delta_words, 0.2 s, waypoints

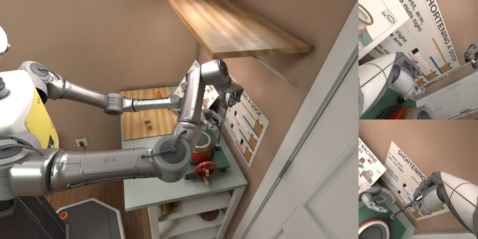R 229 547 731, 5 100 4, 84 -7 54, 11, tips 16 37 134, 25 65 135, 7 64 134, -11 43 66. L 207 710 782, 43 0 -90, -90 -5 -43, 30, tips 15 -28 134, 26 -74 136, 7 -74 135, -11 -43 71. Base. Camera 898, 3 66 75, 100 -4 0

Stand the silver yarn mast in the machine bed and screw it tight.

R away 2 cw 30 close 11t501517494i499491497m499493497r500501497 L away 1t500500500i500500500m500499501r500500500 B500500500
